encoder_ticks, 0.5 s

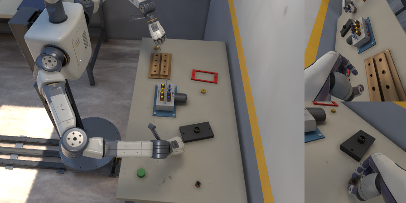R joints 63 54 -77 72 112 -49 -29, 608 -296 21, -18 26 -95, 82 57 0, 7, tips 15 30 125, 16 62 126, 7 43 73, -10 40 65, -22 39 58. L joints 73 82 -77 126 87 -48 -27, 458 271 150, 24 11 -97, -42 91 0, 14, tips 15 -26 124, 15 -67 126, 6 -43 74, -10 -41 66, -21 -39 59. Torso joints 722. Base. Camera 628 -946 1144, -11 63 -77, 99 17 0
2765,2667,1172,2866,3328,1495,1722,7,15,30,125,16,62,126,7,43,73,-10,40,65,-22,39,58,2874,2977,1168,3480,3035,1499,1746,14,15,-26,124,15,-67,126,6,-43,74,-10,-41,66,-21,-39,59,722,0,0,2048

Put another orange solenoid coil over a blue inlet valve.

2836,2699,1151,2947,3300,1472,1817,0,16,37,123,17,56,124,7,43,67,-10,41,59,-21,40,54,2874,2978,1168,3480,3037,1499,1745,14,15,-26,124,16,-67,125,6,-43,74,-10,-41,66,-21,-39,59,722,0,0,2048
